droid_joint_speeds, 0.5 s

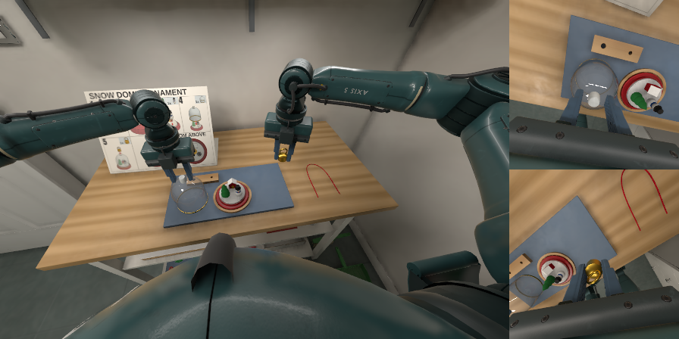R joints 96 41 -92 104 -86 90 -95, 454 -157 177, 1 0 -100, -38 -92 -1, 25. L joints 91 37 -95 100 90 -87 64, 461 140 134, 0 1 -100, 1 -100 -1, 36. Torso joints 343. Base. Camera 108 -14 510, 67 -12 -73, -17 -99 0

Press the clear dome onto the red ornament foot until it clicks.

[0.00, 0.00, 0.00, 0.00, 0.00, 0.00, 0.00, 1.00, -0.01, 0.01, 0.00, 0.00, 0.00, 0.01, -0.01, 1.00, 0.000, 0.000, 0.000, 0.000]
